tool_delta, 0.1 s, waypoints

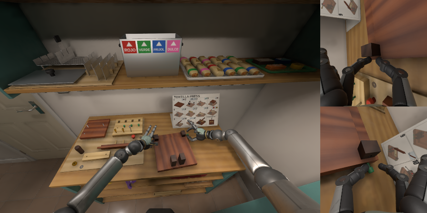R 231 748 515, -67 58 46, 14 -51 85, 21, tips 0 -20 144, 23 103 129, 0 19 146, -23 102 130. L -57 730 451, 38 67 64, -6 71 -70, 9, tips 0 14 145, 23 -102 129, 0 -12 147, -23 -99 133. Base. Head 0 41. Camera 797, 0 66 75, 100 0 0

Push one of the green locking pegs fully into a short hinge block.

R500503506501501499504t500496502i500499501m500500500r500501499 L501500501500500499501t500500499i500499500m500500500r500495495 B500500500 E499500
